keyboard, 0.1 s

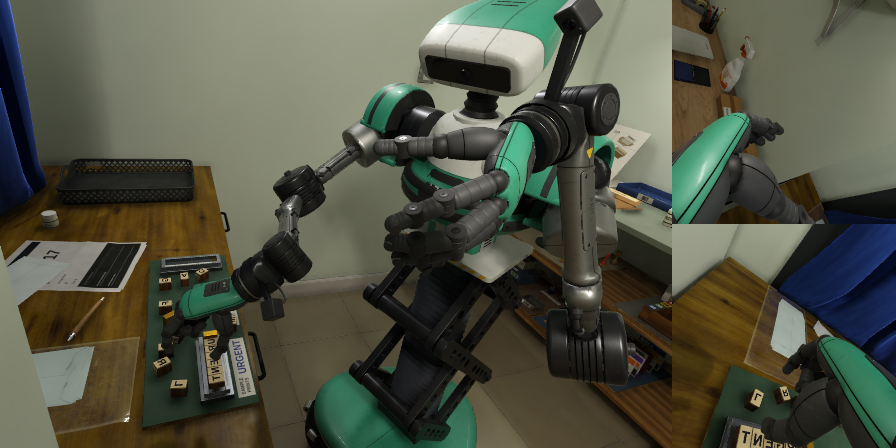R -172 503 495, -20 98 -4, -97 -20 -15, 38, tips 15 11 124, 15 83 125, 6 44 75, -10 40 66, -21 39 60. L 63 118 323, -97 26 3, -4 -25 97, 96, tips 15 12 123, 21 -106 124, 4 -106 125, -13 -107 122, -28 -104 102. Base. Camera 1364, 5 45 89, 99 -12 0

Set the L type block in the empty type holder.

-
